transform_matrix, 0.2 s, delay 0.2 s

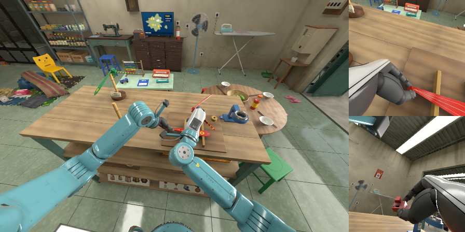R 563 -24 135, 88 -5 -47, 40 -46 79, 9, tips 15 29 124, 16 60 126, 7 45 62. L 531 89 33, 8 -69 -72, -67 -57 47, 1, tips 15 -34 124, 16 -57 125, 6 -44 71. Base. Head 9 44. Camera 164 13 488, 71 11 -70, 15 -99 0
right matrix: 0.257 0.401 0.879 0.563 0.887 -0.458 -0.050 -0.024 0.383 0.793 -0.474 0.135; gripper: 0.009; thumb: 0.015 0.029 0.124; index: 0.016 0.060 0.126; middle: 0.007 0.045 0.062
left matrix: 0.734 -0.674 0.078 0.531 -0.451 -0.571 -0.686 0.089 0.507 0.469 -0.723 0.033; gripper: 0.001; thumb: 0.015 -0.034 0.124; index: 0.016 -0.057 0.125; middle: 0.006 -0.044 0.071
base: 0.000 0.000 0.000
head: 0.156 0.769

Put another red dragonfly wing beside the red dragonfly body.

right matrix: 0.257 0.401 0.879 0.563 0.887 -0.458 -0.050 -0.023 0.383 0.793 -0.474 0.135; gripper: 0.000; thumb: 0.016 0.039 0.121; index: 0.017 0.049 0.121
left matrix: 0.734 -0.674 0.078 0.531 -0.451 -0.570 -0.686 0.089 0.507 0.469 -0.723 0.035; thumb: 0.017 -0.051 0.119; index: 0.018 -0.042 0.119; middle: 0.006 -0.044 0.066
